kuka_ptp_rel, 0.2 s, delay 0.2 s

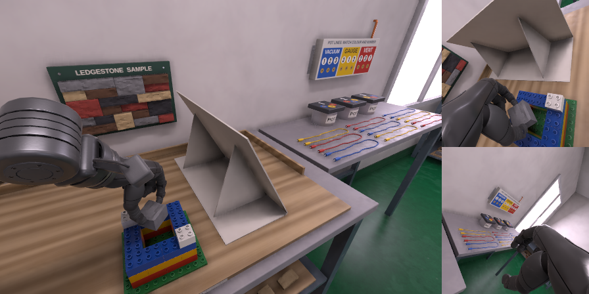R joints 148 70 -83 116 67 -97 55, 452 -371 361, 49 -18 -85, 80 -30 52, 50, tips 15 15 124, 24 80 126, 6 80 125, -10 40 66, -21 39 60. L joints 131 55 -95 126 86 -75 58, 443 153 139, 1 0 -100, -96 29 -1, 23, tips 15 -20 124, 15 -72 125, 6 -45 63, -10 -43 56, -22 -41 51. Torso joints 177. Base. Camera 176 3 425, 87 4 -48, 4 -100 -1

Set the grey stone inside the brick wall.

R: GRIP(50.3)
L: PTP_REL {A1 -2.67, A2 0.30, A3 -1.27, A4 1.67, A5 -3.88, A6 1.58, A7 1.84}
L: GRIP(8.2)
